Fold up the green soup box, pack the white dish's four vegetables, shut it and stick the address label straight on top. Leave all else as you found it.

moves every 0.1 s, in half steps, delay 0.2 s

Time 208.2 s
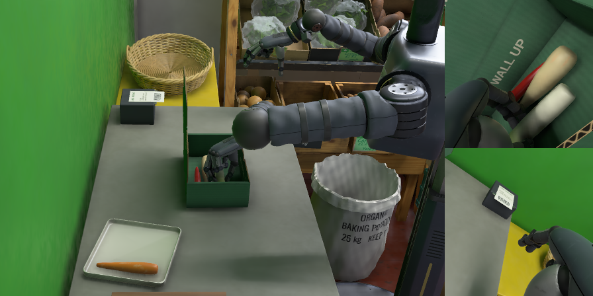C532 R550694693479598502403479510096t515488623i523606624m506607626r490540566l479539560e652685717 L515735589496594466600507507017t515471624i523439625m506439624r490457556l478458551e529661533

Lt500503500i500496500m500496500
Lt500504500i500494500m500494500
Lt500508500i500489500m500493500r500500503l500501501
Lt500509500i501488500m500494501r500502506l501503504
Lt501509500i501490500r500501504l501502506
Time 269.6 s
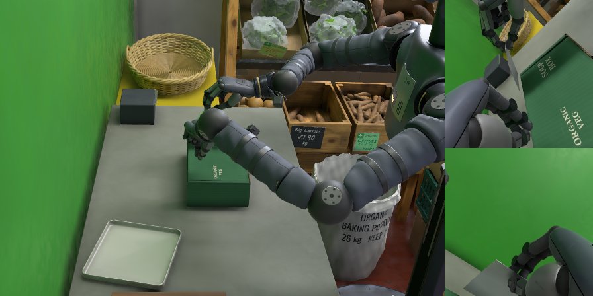C532 R509693609433574498426433497000t515543623i523554625m506554624r490543556l478542551e587684687 L501704572484597520509522403000t515459624i524450625m506450625r490459561l479460555e569681493

R529504437501500507500e482524448
R515504469
hold
hold
hold
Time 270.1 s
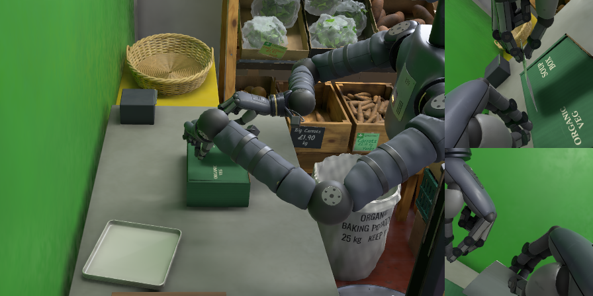C532 R515694595429571498429429497000t515542623i523554624m506554624r490543556l478542551e582690676 L501704572484597520509522403000t515459624i524450625m506450625r490459561l479460555e569681493

hold
R489510500500496500500
R484522501499492501500
R497524503499494501500
R515520502498496504500
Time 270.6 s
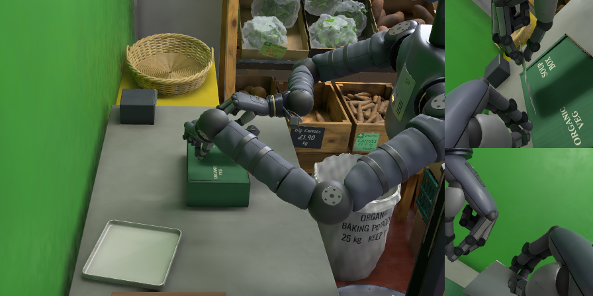C532 R513697595429570495430429495000t515542623i523554624m506554624r490543556l478542551e583690677 L501704572484597520509522403000t515459624i524450625m506450625r490459561l479460555e569681493

R525522501500498506500
R528524501500500508500 L501502501
R527528502500502511500e518520505 L504510513
R525534501499500514500 L505520526
R521536502499500514500 L506522530
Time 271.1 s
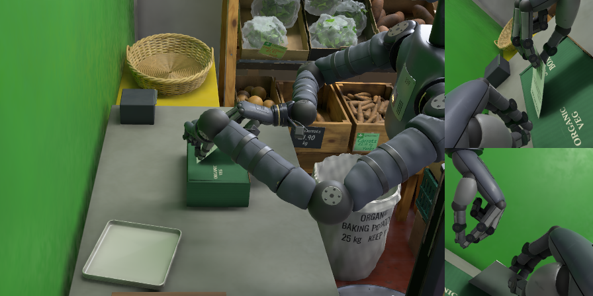C532 R519703595424565494436424495000t515542623i523554624m506554624r490543556l478542551e588694679 L501705574484597520509522403000t515459624i524450625m506450625r490459561l479460555e569682494

R518536502498500513500 L505520528
R517536501498500513500 L504512516
R513532499498500510500t499507498i500495498m499494497 L503504506
R507524499
R504514499 L500500500
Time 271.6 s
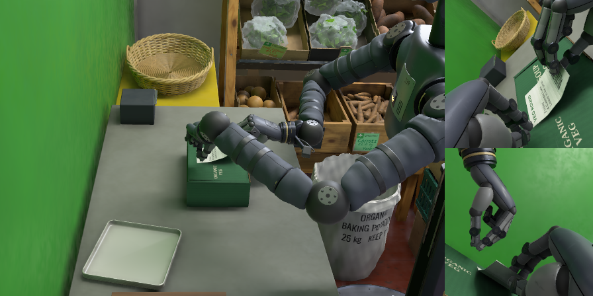C532 R523712595418556493444417496000t515542623i523554624m506553624r490543556l478542551e594701679 L502709579484597520509522403000t515459624i524450625m506450625r490459561l479460555e568684497

hold
hold
hold
hold
hold
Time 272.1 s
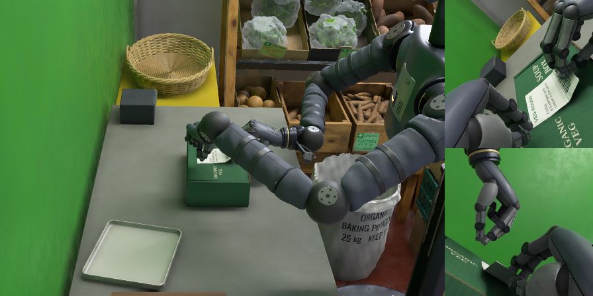C532 R524713595418556493444417496000t514542623i524553624m505553624r490543556l478542551e595702679 L502709579484597520509522403000t515459624i524450625m506450625r490459561l479460555e568684497

R500500500501500501500 L500498500
Re496494501
hold
hold
hold
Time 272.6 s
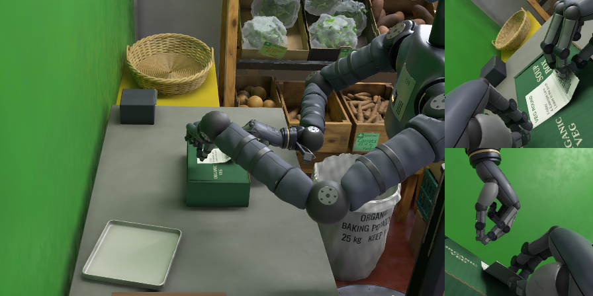C532 R524713595417556494445417496000t514542623i524553624m505553624r490543556l478542551e595701679 L502709579484597520509522403000t515459624i524450625m506450625r490459561l479460555e568684497

L508502526
L514504553
L516510567
L513516564
L508528541
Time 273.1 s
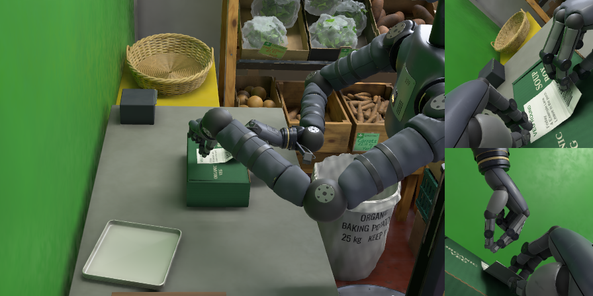C532 R524713595417556494444417496000t514542623i524553624m505553624r490543556l478542551e595701679 L504710588484597520509522403000t515459624i524450625m506450625r490459561l479460555e567685502

L504534519
L501530504
L500520500
L500514500t501494499i499503499m500503499
Lt501489497i499506498m499505498r500499499l500500499
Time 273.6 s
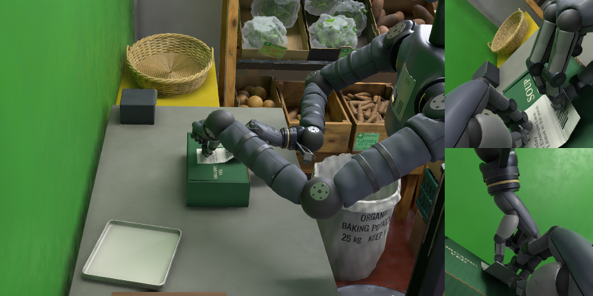C532 R524713595417556494445417496000t514542623i524553624m505553624r490543556l478542551e595701679 L506716594484597520509522403000t515458623i524450625m506450625r490459561l479460555e567688506

Lt502486495i498507497m499507496r500499498l500500498
Lr500499497
Rt501508497 Lt502488495l500499498
Rt501505498i499497499m500497498 Lt502489495m499505497r500499498l500499498
Rt500501500i500499500m500499500 Lr500499498l500499498
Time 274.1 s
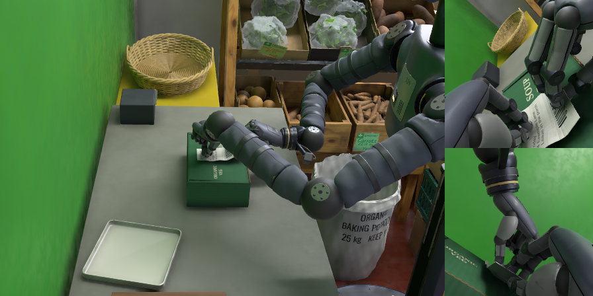C532 R524713595417556494445417496000t514542623i524553624m505553624r490543556l478542551e595701679 L506716594484597520509522403000t515456623i524450625m506450625r490458558l478459553e567688505

R496500501t500499500i500501500m500501500
Rt500497500i500503500m500503500 Lt502490496i499506498
Rt500496500i500504500m500504500
Rt500492500i500507500m500507500r500499501l500499501
Rt500489501i500507501m500507501r500497503l501497503 Lt502489496
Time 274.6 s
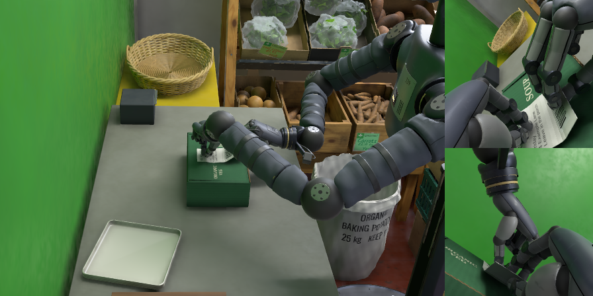C532 R523713595417556494445417496004t515538624i524557624m505557624r490543556l478541551e595701679 L506716594484597520509522403000t515456623i524450625m505451624r490457556l478458551e567688506

Rt500489500i500506500m501506501r500498506l500498505
Rt500491500i500504500m501504501 Li497506497m501506497
Rt500494500i500502500r500500503l500500502
Ri500501501r500500502l501500502
R500500500r500500502
